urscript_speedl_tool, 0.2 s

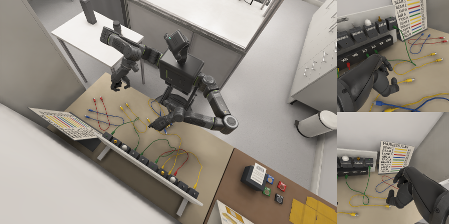R -196 783 514, 11 96 -25, -91 0 -41, 13, tips 17 27 106, 17 66 108, 6 44 74, -10 40 66, -21 39 59. L -8 1001 409, -32 87 37, 74 -1 67, 12, tips 17 -28 106, 17 -66 108, 7 -43 74, -10 -40 66, -22 -39 59. Base. Camera 1105, 8 89 44, 100 -9 0

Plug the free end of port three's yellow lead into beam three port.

speedl(in_tool([0.000, 0.000, 0.000, 0.00, 0.00, 0.00]), a=5) # right
rq_move(222) # right
set_thumb([0.000, 0.000, 0.000]) # right
set_index([0.000, 0.000, 0.000]) # right
set_middle([0.000, 0.000, 0.000]) # right
set_ring([0.000, 0.000, 0.000]) # right
set_little([0.000, 0.000, 0.000]) # right
speedl(in_tool([-0.002, -0.009, 0.193, -0.20, 0.10, 0.38]), a=5) # left
rq_move(222) # left
set_thumb([0.000, 0.000, 0.000]) # left
set_index([0.000, 0.000, 0.000]) # left
set_middle([0.000, 0.000, 0.000]) # left
set_ring([0.000, 0.000, 0.000]) # left
set_little([0.000, 0.000, 0.000]) # left
set_base([0.000, 0.000, 0.00])
